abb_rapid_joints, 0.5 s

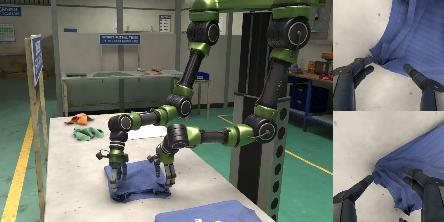R joints -7 22 72 19 -67 143, 625 -131 864, -11 -9 -99, -74 -65 14, 65, tips 0 -42 145, 12 40 146, -12 41 147. L joints -24 7 88 46 -82 104, 463 -50 862, -2 -13 -99, -14 -98 13, 65, tips 0 42 145, 12 -41 147, -12 -40 147. Torso joints 708. Base. Camera 1225 879 1441, -62 -75 -23, -77 64 1
T_ROB_R: MoveAbsJ [-7.2,21.7,71.5,18.7,-67.1,142.7], vmax, fine, tool0;
T_ROB_R: g_MoveTo 65.2;
T_ROB_R: Set_thumb [0.0,-41.8,145.3];
T_ROB_R: Set_index [11.5,40.4,146.4];
T_ROB_R: Set_middle [-11.5,40.6,146.8];
T_ROB_L: MoveAbsJ [-23.8,7.4,87.7,45.6,-81.9,104.5], vmax, fine, tool0;
T_ROB_L: g_MoveTo 65.0;
T_ROB_L: Set_thumb [0.0,41.6,145.5];
T_ROB_L: Set_index [11.5,-40.5,146.7];
T_ROB_L: Set_middle [-11.5,-40.3,146.8];
Set_torso [707.7];
Set_base [0.0,0.0,0.0];

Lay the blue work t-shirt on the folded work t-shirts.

T_ROB_R: MoveAbsJ [-7.2,22.1,67.0,19.3,-63.2,141.1], vmax, fine, tool0;
T_ROB_R: g_MoveTo 65.7;
T_ROB_R: Set_thumb [0.0,-42.1,145.3];
T_ROB_R: Set_index [11.5,40.7,146.3];
T_ROB_R: Set_middle [-11.5,40.7,146.8];
T_ROB_L: MoveAbsJ [-23.8,7.6,83.5,46.0,-79.1,101.5], vmax, fine, tool0;
T_ROB_L: g_MoveTo 65.5;
T_ROB_L: Set_thumb [0.0,41.9,145.5];
T_ROB_L: Set_index [11.5,-40.9,146.7];
T_ROB_L: Set_middle [-11.5,-40.6,146.8];
Set_base [0.1,0.1,0.0];
